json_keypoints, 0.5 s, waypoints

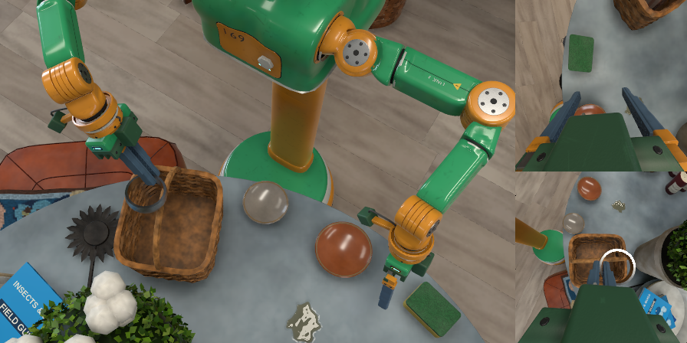R 411 -16 275, 2 43 -90, 94 29 16, 6. L 306 434 132, 17 18 -97, 98 -5 17, 80. Camera 599 330 1122, -32 -21 -92, -55 84 -1
{"right": {"points": [408.6, -68.1, 383.4, 399.2, -20.2, 273.0, 423.5, -12.7, 277.2]}, "left": {"points": [285.4, 412.4, 248.1, 355.6, 430.9, 140.2, 257.1, 436.2, 123.4]}}

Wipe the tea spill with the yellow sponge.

{"right": {"points": [460.8, -90.3, 349.0, 439.9, -53.2, 236.3, 458.3, -44.5, 237.6]}, "left": {"points": [258.0, 473.6, 214.5, 326.3, 499.0, 106.8, 229.7, 523.0, 97.6]}}
